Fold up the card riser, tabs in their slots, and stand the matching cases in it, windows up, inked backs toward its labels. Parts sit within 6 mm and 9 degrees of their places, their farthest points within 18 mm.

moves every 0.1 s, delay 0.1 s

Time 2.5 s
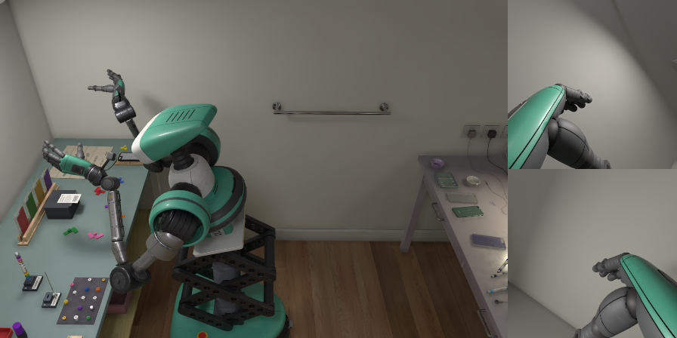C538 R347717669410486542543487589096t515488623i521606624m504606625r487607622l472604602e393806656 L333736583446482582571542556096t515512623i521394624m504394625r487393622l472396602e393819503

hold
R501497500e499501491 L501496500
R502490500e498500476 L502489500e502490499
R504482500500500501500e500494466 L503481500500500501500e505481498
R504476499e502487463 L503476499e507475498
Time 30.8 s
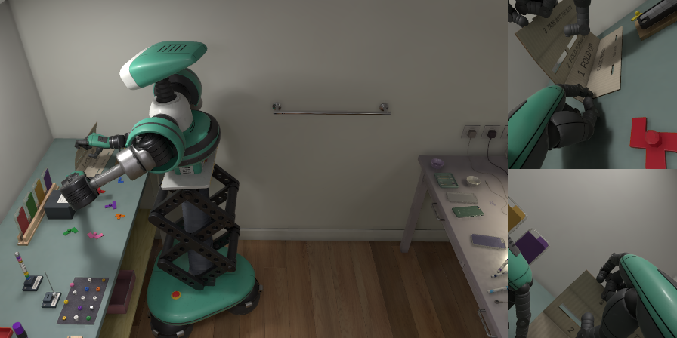C538 R311805665422563503438424482029t516517607i516578606m506543574r490540566l478539560e444798693 L310837644492596525530527408000t533422594i528389621m505460564r490463559l478463554e353757544

R501513503500500500500
Ri500495501
Ri500499501 Li497513503
Ri499501502
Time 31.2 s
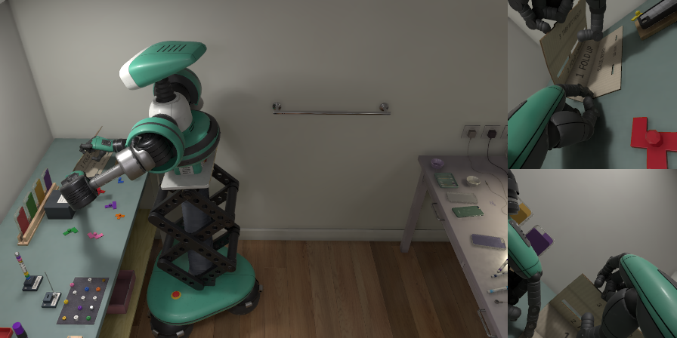C538 R313809665421561503439423482024t516517607i517569606m506543574r490540566l478539560e447798688 L310837644492596525530527408000t533422594i529389621m505460564r490463559l478463554e352757544

Ri499502502 Li497515503
Ri499503502
Ri499502501 Li497516504
Ri499501500 Li497514504
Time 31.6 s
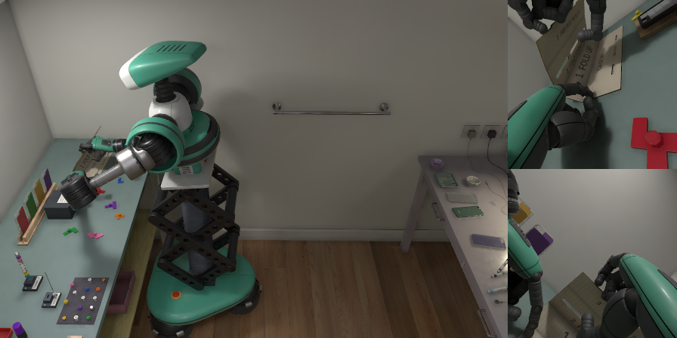C538 R313809665421561503439423482026t516517607i516574608m506543574r490540566l478539560e447798688 L310837644492596525530527408000t533422594i529390620m505460564r490463559l478463554e352757544

Ri499500500
Ri500499499 Li497514505
R498503501500501499500
R496502501500502496500 Li496516505
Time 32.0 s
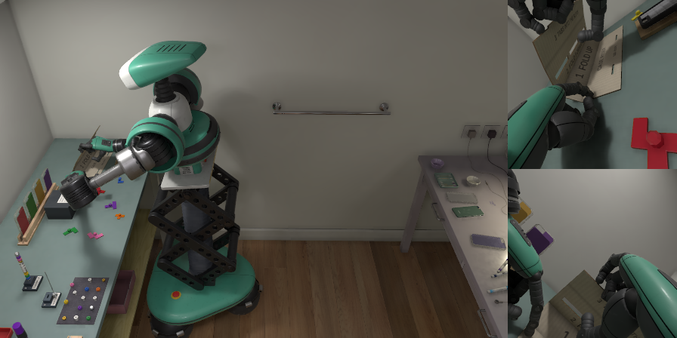C538 R313809665421562503439423482029t516517607i516578608m506543574r490540566l478539560e447798688 L310837644492596525530527408000t533422594i529390621m505460564r490463559l478463554e352757544

R493500501500502492500
R487497502499502487500
R483495502499502482500
R479494502499501480500i500497500
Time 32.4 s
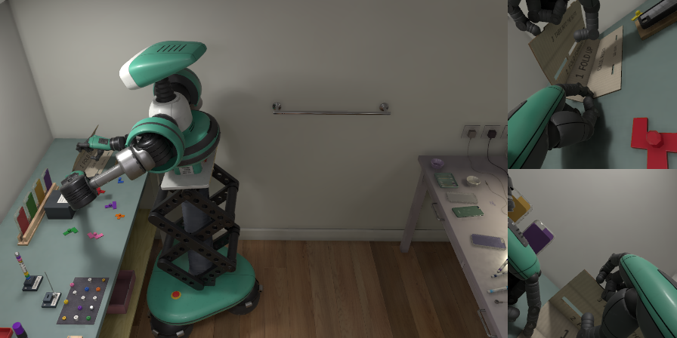C538 R311808665428569505431429484029t516517607i516578607m506543574r490540566l478539560e441798697 L310837644492596525530527408000t533422594i529390621m505460564r490463559l478463554e352757544

R477494502499500480500e445491532
R476495502498500480500
R476496502498500480500i500497500
R475498502498499480500
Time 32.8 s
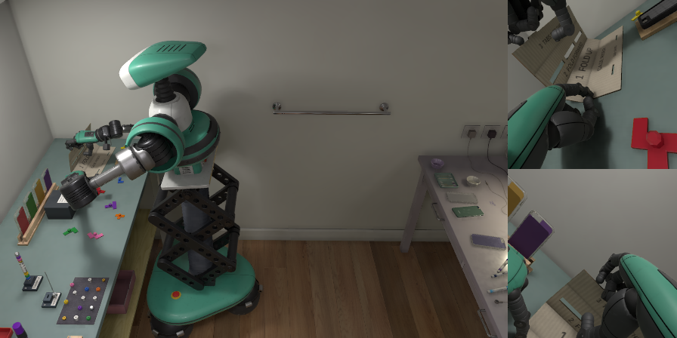C538 R302806666451587504414452486028t516517607i516578607m506543574r490540566l478539560e418795711 L310837644492596525530527408000t533422594i529390621m505460564r490463559l478463554e352757544

R475499502498499480500
R478497501498500481500
R482495500498500482500
R487494500499500487500 Li496516505
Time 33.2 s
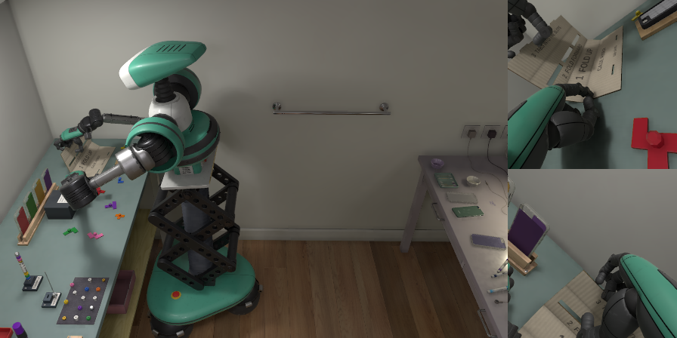C538 R294805667478598502403479486027t516517607i516576607m506543574r490540566l478539560e397790710 L309837644492596525530527408000t533422594i529390621m505460564r490463559l478463554e352757544

R492495500500500492500i500501500
R496498501500500496500i500502500
hold
hold
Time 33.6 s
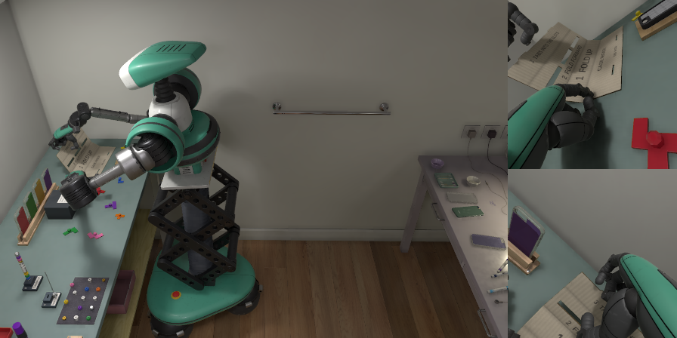C538 R291803667492600501401492486028t516517607i516576607m506543574r490540566l478539560e388787708 L310837644492596526530527408000t533422594i529390622m505460564r490463559l478463554e352757544

hold
Rt500499502i500502503m500500502 Li497516504
Rt502494510i500509512m499501515r500499505l501499501
Rt502484516i502519517m498518538r499505532l502496516
Rt499476513i503523511m498550546r496536553l498515541
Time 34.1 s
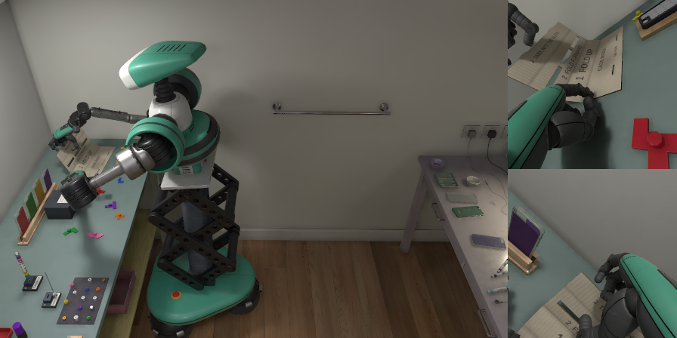C538 R291803667492600501401492486036t517513614i516584617m506543585r490539571l479538561e388787708 L309837644492596526530527409000t533422594i529391622m505460564r490463559l478463554e352757544

Rt498480506i505513504m499558532r494561545l493550544
Rt500489501m500536512r498557520l492562523 Li496515504
Rt499495499i502503500m500519500r502528502l494545501
Rm500508499r503513498l499522493
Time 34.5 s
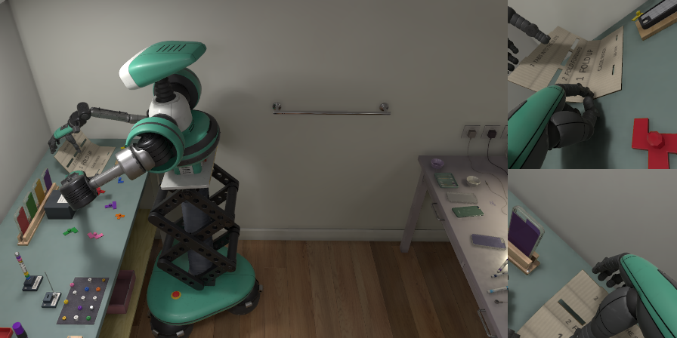C538 R291803667492600501401492486096t516490624i521603625m504599626r486599623l472590608e388787708 L309837644492596526530527409000t533422594i529391621m505460564r490463559l478463554e352757544

Rm500506499
hold
R497502501500500499500t500508501i500497501m500496500r500496500l500496502
R494505502500501497500t500509501i500495501m500495500
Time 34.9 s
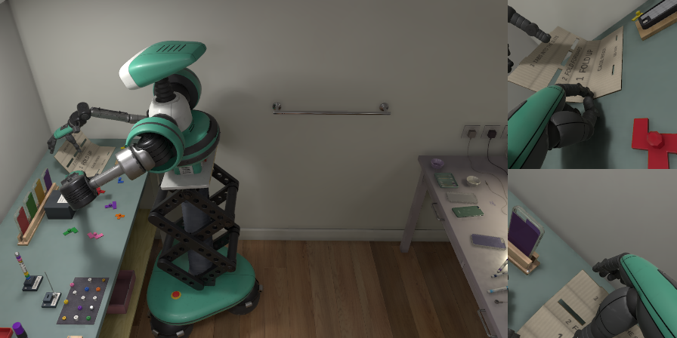C538 R291803667492600501401492486096t515488623i521605624m504606625r488607622l472602603e388787708 L309837644492596526530527408000t533422594i529391621m505460564r490463559l478463554e352757544

R490509503500502494500t500508501m500495500r500495500l500495502 Li496515504
R485515505500502491500t500506500i500494500m500495500r500496500l500495502
R483517505500502489500t500505500i500495500m500495500r500496500l500495502 Li497514504
R486514504500502491500t500505500i500495500m500495500r500495500l500494501
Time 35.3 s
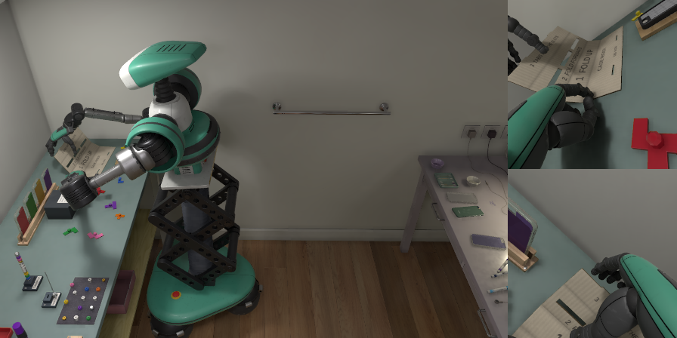C538 R287808669503600501401503489084t515499624i521597625m504599625r488600622l473592608e384785705 L310837644492596525530527408000t533422594i529390621m505460564r490463559l478463554e352757544

R491510503500501494500t500505500i500495500m500495500r500496500l500495501
R495505502t500506500i500495500m500495500r500495500l499498500
Rt500505500i500495500m500495500r500495500l499501499
R499501501t500505500i500495500m500495500r500495500l499503498
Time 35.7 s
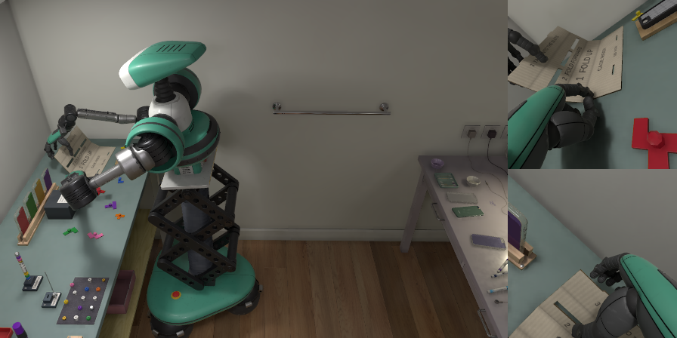C538 R284811670510599501401510490071t515506624i521591625m504592625r488594622l473583611e378783702 L309837644492596526530527408000t533422594i529390621m505460564r490463559l478463554e352757544

Rt500504500i500495500m500495500r500495500l499503498 Li496514504
Rt500504500i500495500m500495500r500495500l499505498
Rt500504500i500495500m500495500r500495500l499508498
Rt500504500i500495500m500495500r500495500
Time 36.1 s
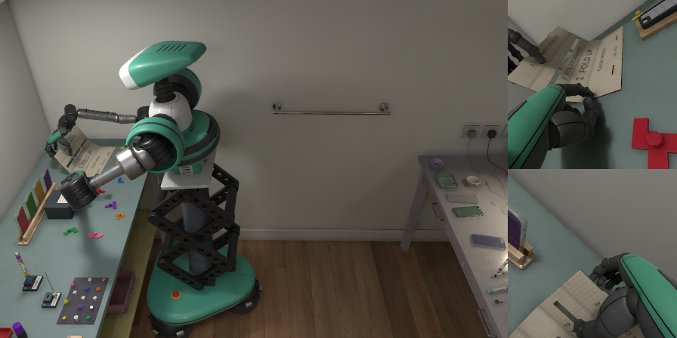C538 R284811670510600501401510490059t515511624i521585625m504586625r488587622l473583611e379783702 L309837644492596526530527408000t533422594i529390621m505460564r490463559l478463554e352757544

Rt500504500i500495500m500495500r500495500
Rt500504500i500495500m500495500r500495500
Rt500504500i500495500m500495500r499495500
Rt500503500i500495500m500495500r499495500
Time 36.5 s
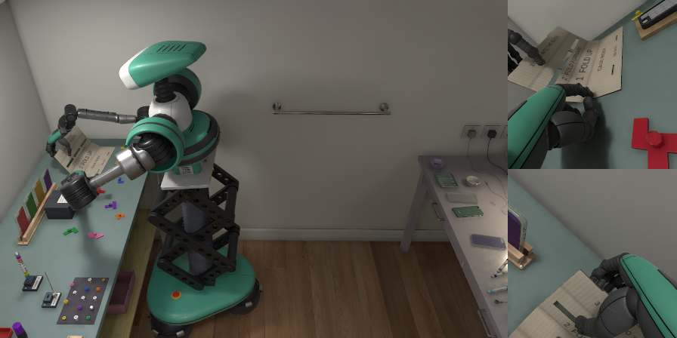C538 R284811670510600501401510490048t515516624i521578625m504580625r488581622l472590609e379783702 L310837644492596526530527408000t533422594i529390621m505460564r490463559l478463554e352757544

Rt500503500i500495500m500495500r500495500
Rt500503500i500495500m500495500r500495500
Rt500503500i500495500m500495500r500495500
Rt500503500i500495500m500495500r500495500
